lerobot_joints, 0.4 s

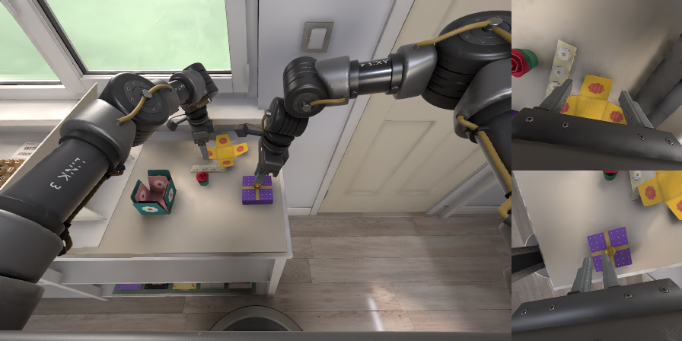R joints 102 12 -108 100 -56 9 91, 500 -8 131, 0 28 -96, 100 0 0, 18. L joints 91 -3 -139 30 -61 42 55, 698 190 52, 0 0 -100, 98 20 0, 81. Torso joints 691. Base. Head 0 50. Camera 127 0 602, 64 0 -77, 0 -100 0
{"right_j1.pos": 102.5, "right_j2.pos": 11.6, "right_j3.pos": -108.1, "right_j4.pos": 100.4, "right_j5.pos": -56.2, "right_j6.pos": 9.4, "right_j7.pos": 91.2, "right_grip.pos": 16, "left_j1.pos": 91.3, "left_j2.pos": -2.8, "left_j3.pos": -139.3, "left_j4.pos": 30.1, "left_j5.pos": -61.0, "left_j6.pos": 41.6, "left_j7.pos": 55.2, "left_grip.pos": 74, "t1.pos": 691.0, "forward.pos": 0.0, "left.pos": 0.0, "turn_left.pos": 0.0, "pan.pos": 0.1, "tilt.pos": 50.1}

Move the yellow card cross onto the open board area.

{"right_j1.pos": 102.4, "right_j2.pos": 11.6, "right_j3.pos": -108.1, "right_j4.pos": 100.3, "right_j5.pos": -56.2, "right_j6.pos": 9.4, "right_j7.pos": 91.1, "right_grip.pos": 16, "left_j1.pos": 87.8, "left_j2.pos": -4.3, "left_j3.pos": -142.8, "left_j4.pos": 26.2, "left_j5.pos": -57.7, "left_j6.pos": 43.8, "left_j7.pos": 56.6, "left_grip.pos": 74, "t1.pos": 691.1, "forward.pos": 0.0, "left.pos": 0.0, "turn_left.pos": 0.0, "pan.pos": 0.0, "tilt.pos": 50.1}
